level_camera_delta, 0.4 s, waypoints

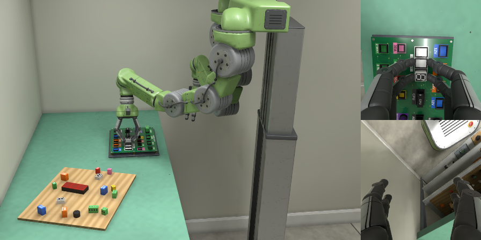R 100 762 2022, 0 100 0, -54 0 -84, 126, tips 18 -74 147, 18 74 147, -18 74 147, -18 -74 147. L -209 754 1686, 3 97 -26, -99 0 -14, 20, tips 18 18 146, 18 -18 146, -18 -19 146, -18 19 147. Base. Camera 805, 1 37 93, 100 -2 0

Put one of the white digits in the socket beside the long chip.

R500500500 L500505501500499500499t500500500i500500500m500504499r500496499 B500500500
